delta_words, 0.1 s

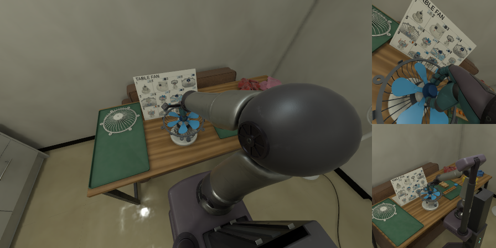R -16 520 462, 0 100 -1, -19 1 98, 37, tips 15 21 125, 24 72 125, 6 73 125, -10 40 66, -21 39 60. Base. Camera 707, 0 79 62, 100 0 0

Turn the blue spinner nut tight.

R right 1 ccw 11t500500500i500500500r500500500l500500500 B500500500
